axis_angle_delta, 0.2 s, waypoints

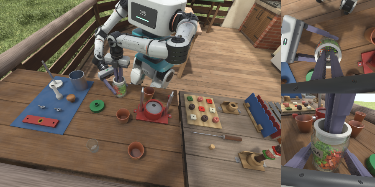R 407 79 47, 0 91 -42, 100 0 0, 88. L 407 73 124, 0 0 -100, -50 87 0, 13. Base. Camera 764 568 670, -51 -44 -74, -70 71 6

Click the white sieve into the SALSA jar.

right position: 0.0 0.0 0.0; rotation: 0.92 -0.39 -0.02 0.1; gripper: 7.4
left position: 0.0 0.0 0.1; gripper: 2.4
base: 0.0 0.0 0.0
